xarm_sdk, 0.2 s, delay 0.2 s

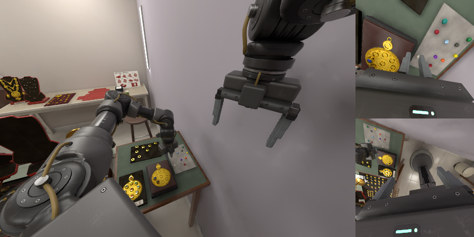R 380 75 539, 0 0 -100, 0 -100 0, 110. L 466 404 89, 0 -1 -100, 96 -28 0, 22. Base. Camera 120 56 716, 65 52 -56, 62 -78 0
right.set_servo_cartesian([379.9, 74.9, 538.8, 180.0, 0.0, 0.0])
right.set_gripper_position(850)
left.set_servo_cartesian([466.2, 403.7, 88.8, -179.9, 0.4, 73.6])
left.set_gripper_position(169)
base.move(0.0, 0.0, 0.0)

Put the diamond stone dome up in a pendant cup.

right.set_servo_cartesian([379.7, 75.0, 538.5, 180.0, 0.0, 0.0])
left.set_servo_cartesian([551.8, 414.8, 56.5, -180.2, 0.2, 73.7])
